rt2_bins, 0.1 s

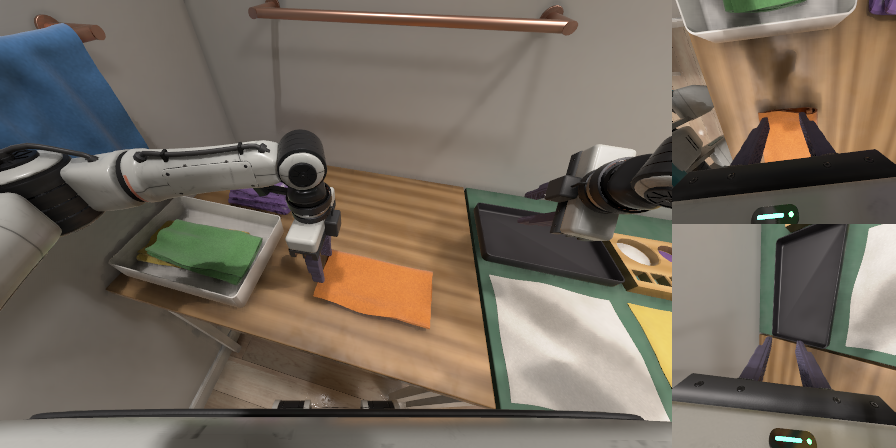R 474 -403 941, 57 -22 -79, -74 28 -61, 44. L 397 30 846, -2 -6 -100, 98 -22 -1, 56. Base. Head 0 50. Camera 147 0 1279, 64 0 -77, 0 -100 0

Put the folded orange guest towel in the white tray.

0 128 128 128 128 128 128 167 129 123 128 128 128 124 144 128 128 132 128 128
